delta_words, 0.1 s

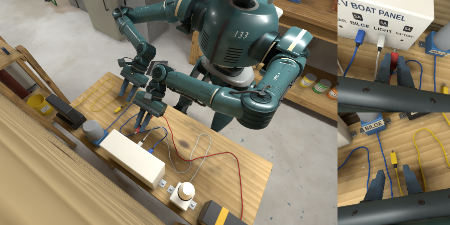R -176 602 449, -46 69 -56, -76 1 65, 36. L -95 570 286, -41 69 -60, -83 -1 56, 14. Camera 658, 2 85 52, 100 -2 0

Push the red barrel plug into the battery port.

R right 0 L left 21 down 14 near 6 tipaway 0 close 14
